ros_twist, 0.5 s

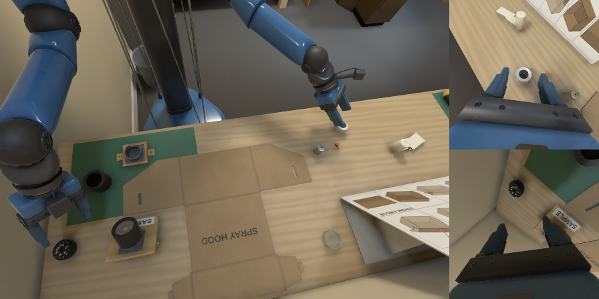R 618 -319 149, 48 -25 -84, -47 74 -49, 74. L 519 509 68, 60 50 -63, 64 -77 0, 62. Base. Camera 732 -11 649, -34 16 -93, 31 95 5

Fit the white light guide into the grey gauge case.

right_twist: {linear: {x: 0.004, y: -0.071, z: -0.070}, angular: {x: -1.17, y: 0.31, z: 1.47}}
right_gripper: {position: 0.074}
left_twist: {linear: {x: 0.000, y: 0.000, z: 0.000}, angular: {x: 0.00, y: 0.00, z: 0.00}}
left_gripper: {position: 0.062}
cmd_vel: {linear: {x: 0.000, y: 0.000}, angular: {z: 0.000}}
